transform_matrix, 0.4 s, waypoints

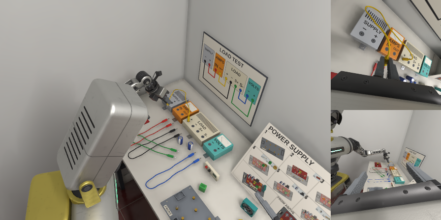R 424 -140 1271, -17 98 -7, 90 18 40, 110. L 391 591 972, 55 2 -83, 53 -78 34, 10. Base. Camera 173 -401 1961, 14 68 -72, 98 -20 0
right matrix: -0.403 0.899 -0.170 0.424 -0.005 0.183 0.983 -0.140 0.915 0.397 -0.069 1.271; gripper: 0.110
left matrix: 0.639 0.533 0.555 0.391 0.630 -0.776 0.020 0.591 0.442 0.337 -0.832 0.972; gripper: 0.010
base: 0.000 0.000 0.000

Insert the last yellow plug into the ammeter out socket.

right matrix: -0.403 0.899 -0.169 0.424 -0.005 0.183 0.983 -0.140 0.915 0.397 -0.069 1.271
left matrix: 0.535 0.089 0.840 0.439 0.221 -0.975 -0.037 0.569 0.815 0.206 -0.541 0.980; gripper: 0.000
